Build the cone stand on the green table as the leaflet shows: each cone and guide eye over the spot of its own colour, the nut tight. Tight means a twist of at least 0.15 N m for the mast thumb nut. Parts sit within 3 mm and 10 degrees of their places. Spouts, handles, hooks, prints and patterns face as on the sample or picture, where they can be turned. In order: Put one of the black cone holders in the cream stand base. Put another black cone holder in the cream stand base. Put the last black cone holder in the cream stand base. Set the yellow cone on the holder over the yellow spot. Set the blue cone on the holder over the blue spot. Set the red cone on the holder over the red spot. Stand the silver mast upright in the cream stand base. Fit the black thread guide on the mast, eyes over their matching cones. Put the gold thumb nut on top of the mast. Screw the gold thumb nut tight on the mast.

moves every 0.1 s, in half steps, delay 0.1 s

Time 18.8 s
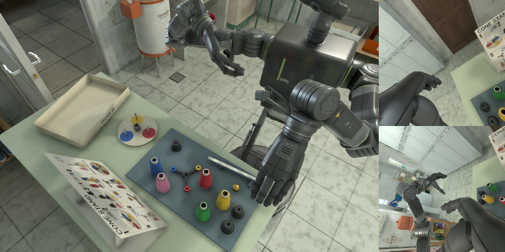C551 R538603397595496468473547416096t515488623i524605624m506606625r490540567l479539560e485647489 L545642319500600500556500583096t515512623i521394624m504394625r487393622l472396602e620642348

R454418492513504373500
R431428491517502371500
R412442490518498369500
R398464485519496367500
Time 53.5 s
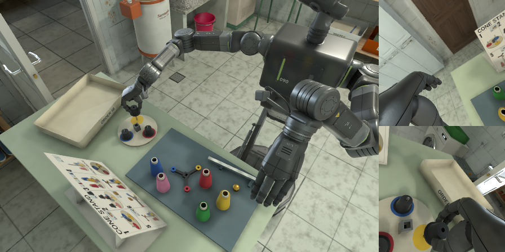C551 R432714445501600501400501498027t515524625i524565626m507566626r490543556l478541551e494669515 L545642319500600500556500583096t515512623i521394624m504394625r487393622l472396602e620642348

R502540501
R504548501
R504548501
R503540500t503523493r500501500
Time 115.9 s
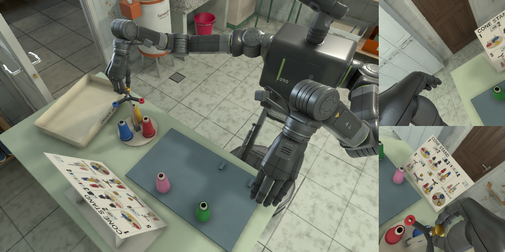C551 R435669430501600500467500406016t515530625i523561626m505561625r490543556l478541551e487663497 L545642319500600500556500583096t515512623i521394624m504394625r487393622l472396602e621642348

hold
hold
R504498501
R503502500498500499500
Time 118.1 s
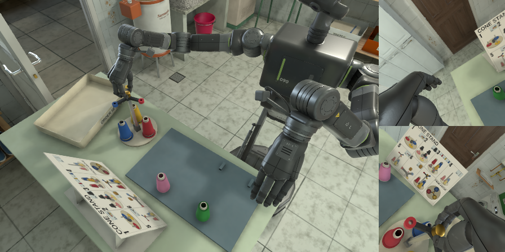C551 R434674430500600500442500419016t514530625i524560625m506560625r490543556l478541551e489665503 L545642319500600500556500583096t515512623i521394624m504394625r487393622l472396602e620642348

R503500500500612500500
R503500500500614500500
R503500500500610500500
R503500500502594501500
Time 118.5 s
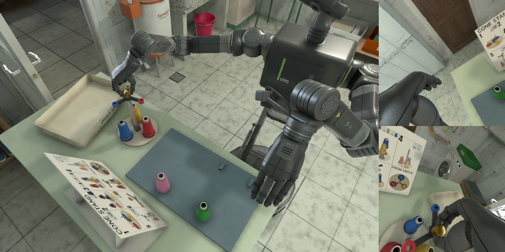C551 R434674430500600500402500480016t514530625i524560625m506560625r490543556l478541551e487666497 L545642319500600500556500583096t515512623i521394624m504394625r487393622l472396602e620642348

R503500500502568501500e494496442
R504500501502538501500
R505498503502516501500
hold
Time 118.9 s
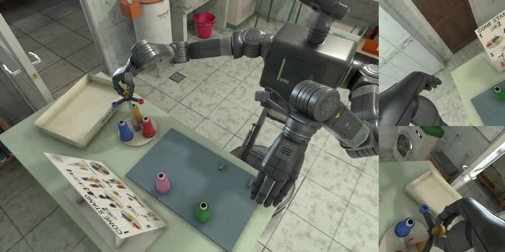C551 R434674430500600499404500529016t514530625i524560625m506560625r490543556l478541551e486666486 L545642319500600500556500583096t515512623i521394624m504394625r487393622l472396602e620642348

hold
R503500500
Rt502512497i499492498m500496499
Rt500499500i500499500m500499500e499494502
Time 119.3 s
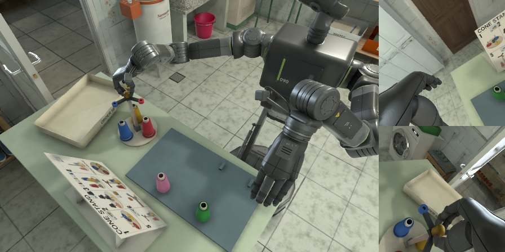C551 R434674430499600500405499531016t514530625i524560625m506560625r490543556l478541551e486666485 L545642319500600500556500583096t515512623i521394624m504394625r487393622l472396602e620642348

Ri500501500m500501500
Rt500499500i500502500m500502500
R504500501500488500500t500499500i500502500m500503500
R504500501500466500500t500498500i500503500m500503500
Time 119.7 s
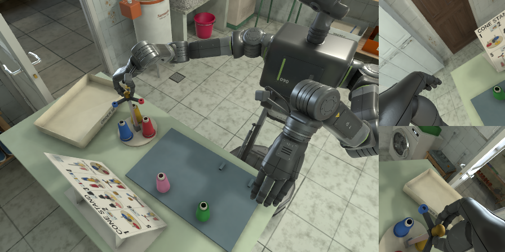C551 R434675430500600500405500530020t514527625i524563626m506562625r490543556l478541551e486665485 L545642319500600500556500583096t515512623i521394624m504394625r487393622l472396602e620642348

R503498502500438500500t500496500i499506500m500505500r500498503l500500502
R503496502500412500500t501498500r500497504l500499503
R503494502498394499500r500498506l501497504
R504494501498386499500l501498505
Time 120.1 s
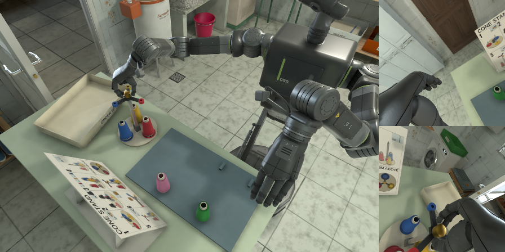C551 R434675430500600501400500493028t514524625i524568626m506567625r490541559l478541553e487665495 L545642319500600500556500583096t515512623i521394624m504394625r487393622l472396602e620642348

R503496500498386499500m501501500l500500503
R503496500499386502500r500500502l500500503
R503496500497386500500r500500502
R503496500497386500500r500500502
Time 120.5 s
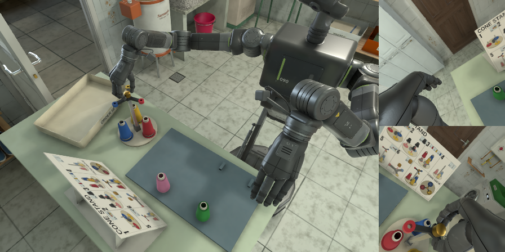C551 R435675430500600501443501418029t515525625i523569626m507568625r490540563l478539558e489663504 L545642319500600500556500583096t515512623i521394624m504394625r487393622l472396602e620642348

R503496500500386500500r500500502l501500501
R502496501499386502500
R503496500499398502500
R504496501499418502500
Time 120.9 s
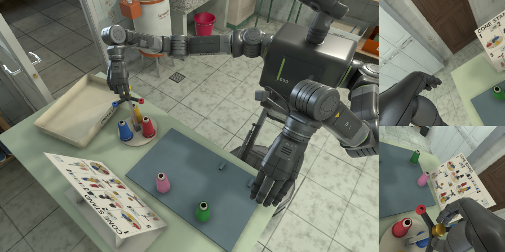C551 R434675430500600500507500400029t515525625i523569626m507569625r490540566l479539559e486662491 L545642319500600500556500583096t515512623i521394624m504394625r487393622l472396602e621642348

R506496502502448501500t500507500i500494500m500495500
R505496503502476501500
Rt500506499i500493499m500495500
Rt500504499i500498499m500495500
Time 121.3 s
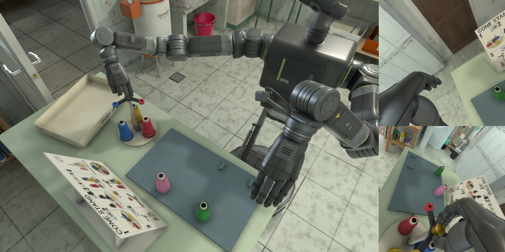C551 R435675430500600500547500412021t515529625i523565626m507565625r490540566l479539559e485654478 L545642319500600500556500583096t515512623i521394624m504394625r487393622l472396602e621642348

R502498501500512500500t500501500m500495500
R503498500500534500500t500506498i500497499m500498499
R504500501502562501500t501515495i499492498m499496497r500500498l500500498e505546574
R505498503500590500500t502522492i499490497m499492496r500500497
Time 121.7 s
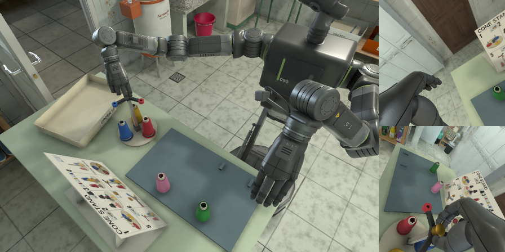C551 R434675430500600500533500406018t515530625i524563625m507562626r490540566l479539559e485657480 L545642319500600500556500583096t515512623i521394624m504394625r487393622l472396602e621642348

R505498503500608500500t503523492i498488497m499490496r500500497l501500497
R504496501499616502500i498488496r500500497
R504496498499616502500r500500497l501501497
R504496498497618500500r500500497
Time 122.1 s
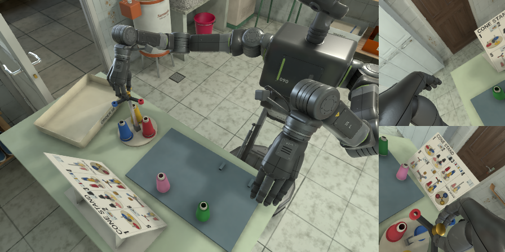C551 R434675430500600501461501408016t514531624i524562625m506562625r490540562l479539556e488664500 L545642319500600500556500583096t515512623i521394624m504394625r487393622l472396602e621642348

R504498498498618499500
R504498498498618499500r500501497l500500498
R503496500500620500500e486506439
R503496500500622500500
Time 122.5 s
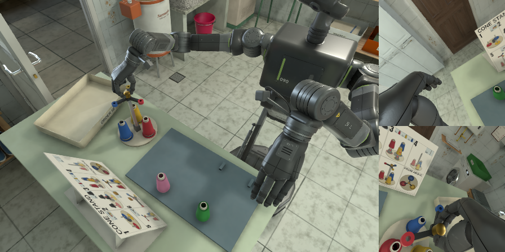C551 R435675430500600500407500465016t514531624i524562625m506561625r490541559l479540553e488664503 L545642319500600500556500583096t515512623i521394624m504394625r487393622l472396602e621642348

R503496500500608500500r500501498l500501499
R506496499500582500500e492498428
R506496499501556498500t503519494i498490497m500493497e494470464
R505496503501534498500t501508498i499496499m500497499r500500501e495464489
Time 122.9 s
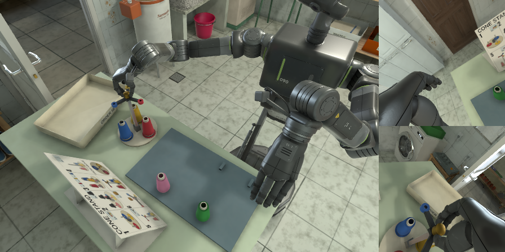C551 R434675430499600499405500530016t514531624i524562625m506561625r490542557l479541552e486665488 L545642319500600500556500583096t515512623i521394624m504394625r487393622l472396602e620642348

Rt500499500i500501500m500501500l500499501
R503498502t500499500
R503498500500498500500t500499500i500501500m500502500
R504498498500480500500t500499500i500502500m500502500
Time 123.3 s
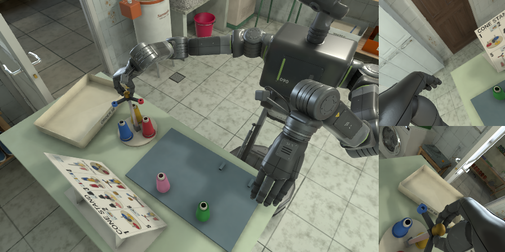C551 R435675430500600500408500540020t514529624i524564625m506563625r490542558l478540553e485660486 L545642319500600500556500583096t515512623i521394624m504394625r487393622l472396602e621642348

R503498500500458500500t500496500i500504500m500504500
R503496502500426500500
R503496502500400500500m500503500r500500502l500500502e513486587
R505496503500386500500t501499500
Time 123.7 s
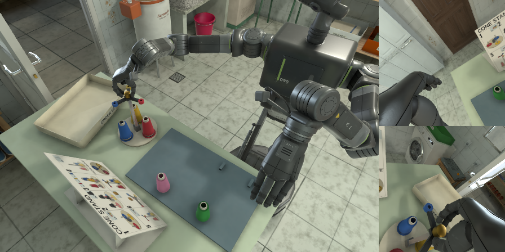C551 R434675430500600500401500513026t514526624i524567625m506567625r490542558l478540553e486660493 L545642319500600500556500583096t515512623i521394624m504394625r487393622l472396602e620642348

R503496502500382500500t501500500
R503496500497382500500r500500502l500500502
R501496498497384500500
R503496500497384500500r499500502
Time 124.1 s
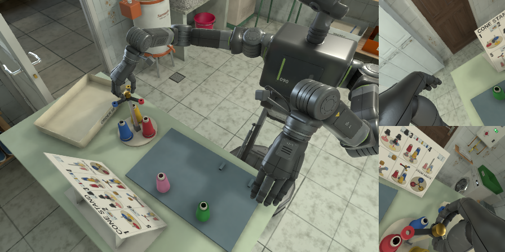C551 R435675430500600501427501431028t515525624i524568625m506568625r490541561l478540555e489658507 L545642319500600500556500583096t515512623i521394624m504394625r487393622l472396602e620642348

R503496500498386499500r499500502l501500502
R503496500498386499500
R503496500499386502500r500500502
R503496500499396502500r500500502l500500502
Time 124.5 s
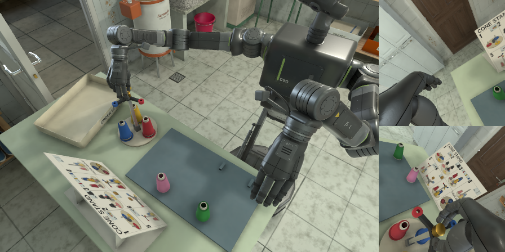C551 R434675430501600500487500401028t515525624i524568625m506568625r490541563l479540557e487659500 L545642319500600500556500583096t515512623i521394624m504394625r487393622l472396602e620642348

R504496501499416502500
R506498502502446501500t500505500i500495500m500495500r500499502l500499502
R505496503502476501500
R505498503502494501500t500505500i500495500m500495500
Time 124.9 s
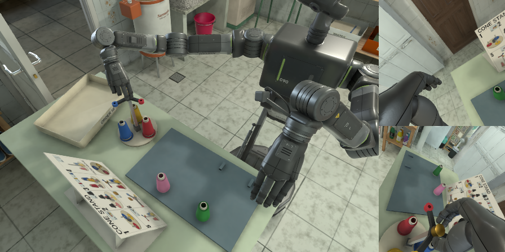C551 R435675430500600500546499411023t515527624i524565626m506566625r490541565l478539560e485653481 L545642319500600500556500583096t515512623i521394624m504394625r487393622l472396602e621642348

Rt500505500i500494500m500495500
R503498502502512501500t500499500i500499500m500495500
R502498501502534501500t500501500i500498500m500499500
R502498501500564500500t501511497i499495498m500498498r500500499l501501499e504532581
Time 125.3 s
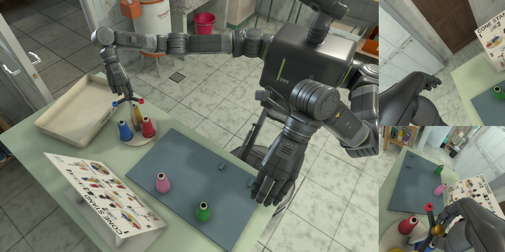C551 R435675430500600500545500411018t515529625i524562626m506561626r490540566l478539560e485653481 L545642319500600500556500583096t515512623i521394624m504394625r487393622l472396602e621642348

R503498502500590500500t502521494i498491497m500494497r500500497l501500497
R505498503499606502500t504525491i498488496m500490496l501500497
R506496502499612502500m499490496r500500497l501500497
R506496499497614500500i498487496r500500497l501501497
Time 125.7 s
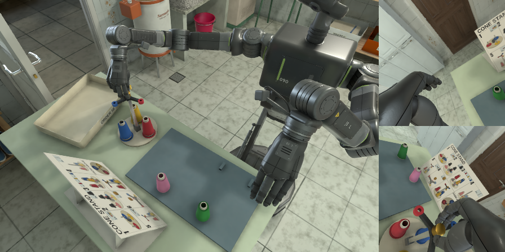C551 R434675431500600501482501402015t514531624i524562626m507561625r490540563l479539557e487658499 L545642319500600500556500583096t515512623i521394624m504394625r487393622l472396602e621642348

R505496496497614500500m499490495
R504496498500616500500i497486495r500500497l500500498
R504496498500616500500l500500498
R501496498500618500500m500490496r500501497l500500498
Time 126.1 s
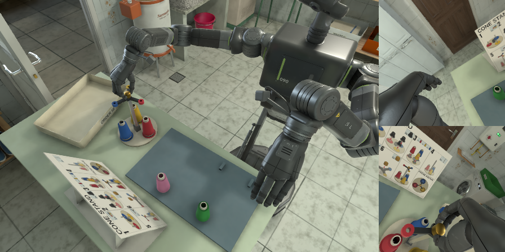C551 R435675430500600501417501444015t514532624i524562626m506560625r490540560l479540554e489658508 L545642319500600500556500583096t515512623i521394624m504394625r487393622l472396602e621642348

R503496500499620502500e482508424
R503496500500614500500r500501498l500501498
R504496501500594500500
R504496501501566498500
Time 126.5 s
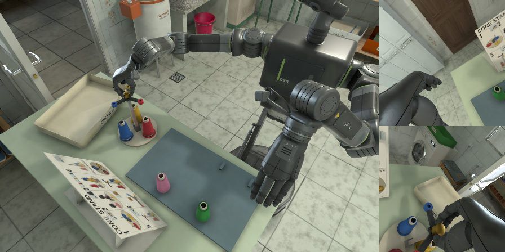C551 R434675430499600500400500510015t514531624i524562626m506560625r490541557l479540552e486660495 L545642319500600500556500583096t515512623i521394624m504394625r487393622l472396602e620642348

R503496502501536498500r500501499l500501499
hold
hold
R504496501
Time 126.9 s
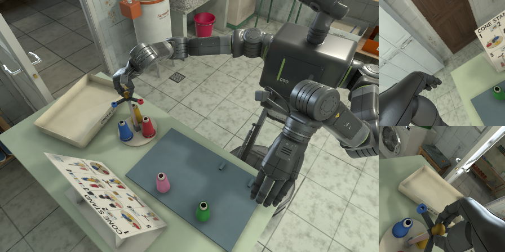C551 R434675430500600500408500540015t514531624i524562626m506560625r490542556l478541551e485660486 L545642319500600500556500583096t515512623i521394624m504394625r487393622l472396602e620642348

hold
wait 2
R506494499
hold
hold
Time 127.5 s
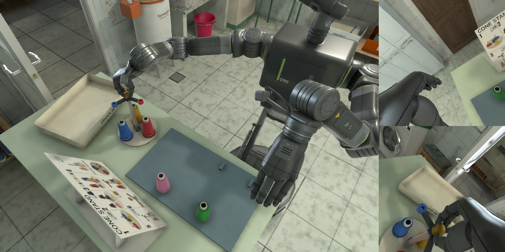C551 R435675430500600500408500540015t515531624i524562626m506560625r490542556l478542551e485660486 L545642319500600500556500583096t515512623i521394624m504394625r487393622l472396602e621642348

hold
R504496501t502515495i499491497m500494497r500501500
Rt501504499i500498499m500498499r500501500
Rt500499500i500501500m500501500r500499500
R503496502500496500500t500499500i499502500m500501500r500499500
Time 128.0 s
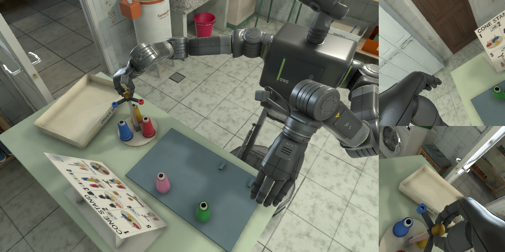C551 R435675430500600500408500540016t515531624i524562626m506561625r490543556l478542551e485660486 L545642319500600500556500583096t515512623i521394624m504394625r487393622l472396602e621642348

R503496502500478500500t500499500i499502500m500502500
R502496501499452502500t500498500i500502500m500502500
R503498502500420500500t500495500i500505500m500506500r500499502l500499501
R503498502500396500500t500496500i500504500r500499504l501498505e515488591
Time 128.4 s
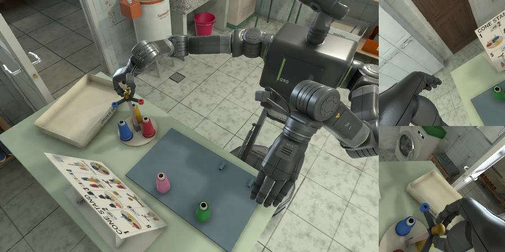C551 R435675430500600500402500518022t515528624i524566626m506564625r490542556l478541551e486660490 L545642319500600500556500583096t515512623i521394624m504394625r487393622l472396602e621642348

R503496502500384500500t500498500i500502500l501498505
R504496501500382500500r500499506l501498504
R504496498497382500500l500500504
R503496500497384500500r500500504
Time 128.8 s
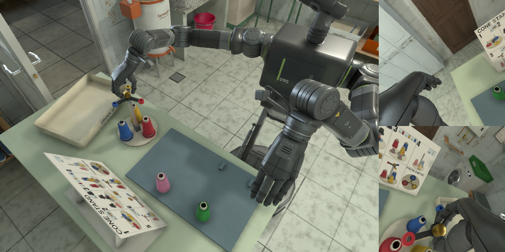C551 R435675430500600501412501452029t514525624i524569626m506568625r491540561l479539556e488658506 L545642319500600500556500583096t515512623i521394624m504394625r487393622l472396602e620642348

R502496501498386499500r500500502l500500503
R503496500498388499500r500500502
R503498500498384499500
R503498500499384502500
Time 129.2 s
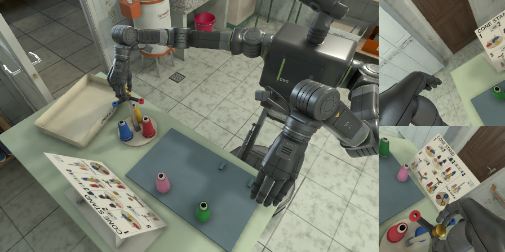C551 R435675430501600501472501404029t514525624i524569626m506568625r491540565l479539559e488658503 L545642319500600500556500583096t515512623i521394624m504394625r487393622l472396602e620642348

R503498500499398502500
R506496499500422503500t501502500i500497500m500499500
R506496502502456501500t501505500i500493500m500495500
R505496503502482501500t500505500
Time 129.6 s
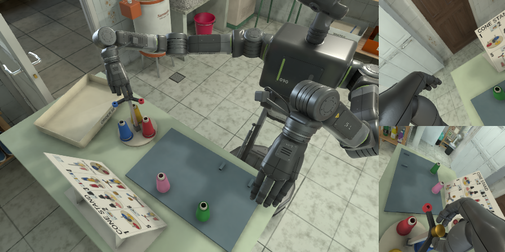C551 R435675430500600499540499408028t515525624i524568626m506568625r491540566l479539560e485655483 L545642319500600500556500583096t515512623i521394624m504394625r487393622l472396602e621642348

Rt500505500i500493499m500495500
Rt500499500i500499499m500495500
R502498501500518500500t500499500m500495500
R503498500500542500500m500495500e503526556
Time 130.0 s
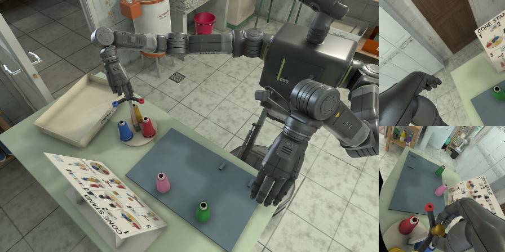C551 R435675430500600500546500411019t515528625i524563625m506561625r491540566l479539560e485653480 L545642319500600500556500583096t515512623i521394624m504394625r487393622l472396602e621642348

R503498502500574500500t501509498i499497499m500498499
R505496503500600500500t502516496i499494499m500497498r499500497l501501498
R506496502499614502500t502521494i499491498m499494496
R506496499499614502500t502522492i498488496m499490495r500500497l501500497
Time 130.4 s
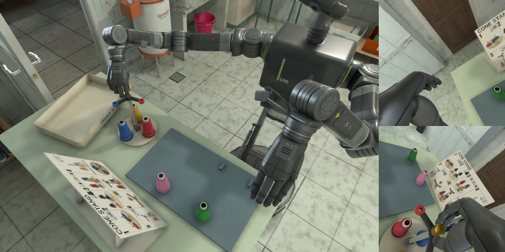C551 R435675430500600501494501400016t515530624i524562625m507561625r490540564l479539559e486658496 L545642319500600500556500583096t515512623i521394624m504394625r487393622l472396602e621642348

R504496498499614502500r500500497l501500497e517486560
R504496498497614500500t503522492i498487495m500489495
R504496498497616500500i498487496r500500497l500500498
R503496500498618499500r500500497l500500498
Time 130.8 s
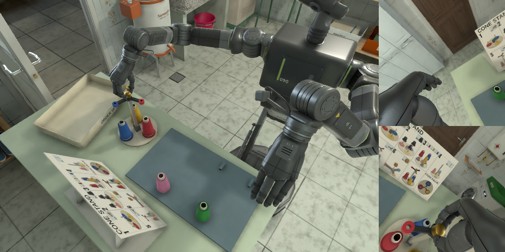C551 R435675430500600500425500434015t514531624i524561625m506560625r490540561l479539555e489657509 L545642319500600500556500583096t515512623i521394624m504394625r487393622l472396602e621642348

R503496500500620500500
R503496500500618500500r500501498l500501498
R503496500500604500500
R504496501500584500500t504521493i498488496m499490496
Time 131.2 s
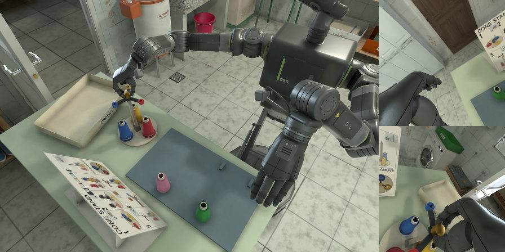C551 R435675430500600499400500508015t514531624i524561625m507560625r490540558l479540553e487659498 L545642319500600500556500583096t515512623i521394624m504394625r487393622l472396602e620642348

R506496502501554498500t502510497i499494498m499495498
R506496502501526498500t499500500i500501500m500501500r500499501l500499501
Rt499499500
Rt500499500i500502500m501502500
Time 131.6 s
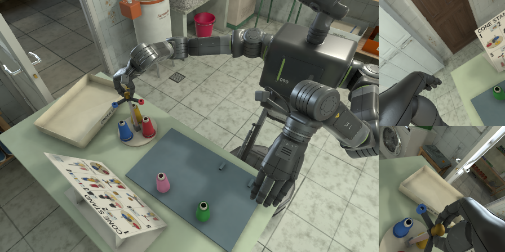C551 R435675430500600499408500539017t514529624i524562626m506560625r490540558l478540553e485660487 L545642319500600500556500583096t515512623i521394624m504394625r487393622l472396602e620642348

R503498500500484500500t500499500i500502500m500502500
R503498500500462500500t500497500i500503500m500503500
R503498502500432500500t500496500i500505500m500506500r500500502l501500502e505490562
R503496502500406500500t501498500i500504500m500505500l501499502
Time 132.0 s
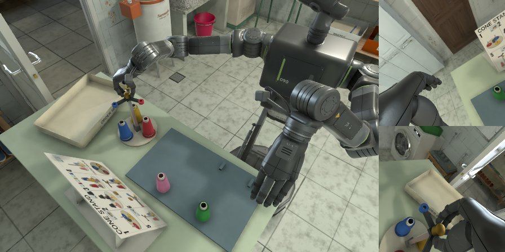C551 R435675430500600500403500524023t514527624i524566626m507564625r490540559l478539554e485660489 L545642319500600500556500583096t515512623i521394624m504394625r487393622l472396602e621642348

R505496503500388500500i500502500r500500505l501499503
R504496501500380500500r500501504l500500502
R504496501500382500500r500501503l500500502
R503496500498386499500r500500502l500500502
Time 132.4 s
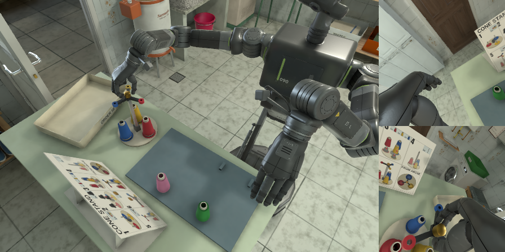C551 R435675430500600501413501450028t515525624i524569626m507568625r491540564l479539557e488658505 L545642319500600500556500583096t515512623i521394624m504394625r487393622l472396602e620642348

R501496498497386500500r499500502
R500496500497386500500
R502496501497386500500l500501501
R502498501500384500500
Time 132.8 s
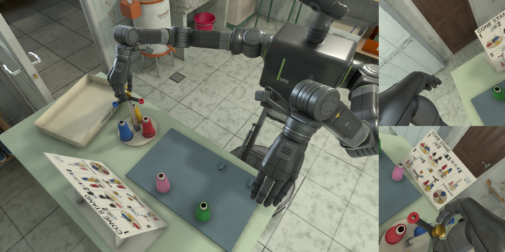C551 R435675430500600501465501406028t515525624i524569626m507568625r490540566l479538559e488658505 L545642319500600500556500583096t515512623i521394624m504394625r487393622l472396602e620642348

R503498500500392500500
R506496499500412503500
R507496500500440503500t500505500i500494500m500495500
hold
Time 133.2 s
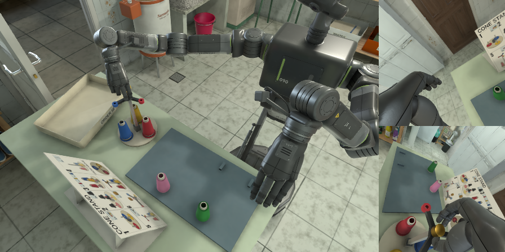C551 R434675430500600500535499406028t515525624i524569626m507568625r490540566l478539559e485655485 L545642319500600500556500583096t515512623i521394624m504394625r487393622l472396602e621642348

R505496503502492501500t500505500i500493500m500495500
Rt500504500i500493500m500495500
R503498502500510500500t500499500i500499499m500495500
R503498500500532500500m499494500e499516540
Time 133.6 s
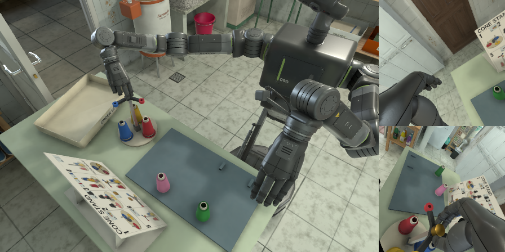C551 R435675430500600500547500412018t515529625i524562627m507562626r490540566l478539559e485653480 L545642319500600500556500583096t515512623i521394624m504394625r487393622l472396602e621642348

R502500501500560500500t501507499i499494499m499498499
R503498502500590500500t502518495i498490498m499496497r500500498l500500498
R505498503500608500500t503525492i498487497m500493496r500500497l501500497
R506498502500616500500t504526491i498486495m500490495
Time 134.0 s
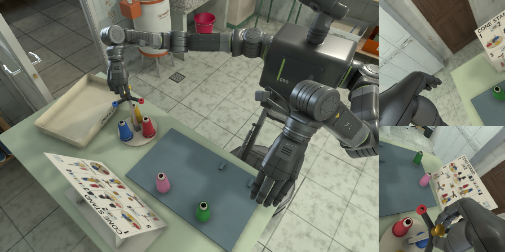C551 R434675430500600501512501401017t514529625i524561626m506560625r490540565l478539559e486658493 L545642319500600500556500583096t515512623i521394624m504394625r487393622l472396602e621642348

R506496499499614502500t504524492r500500497l501501498
R504498498499614502500r500500497l501501498
R504498498497614500500i496486495l500500498
R503498500497618500500m499491496r500500497l500500498e493500478
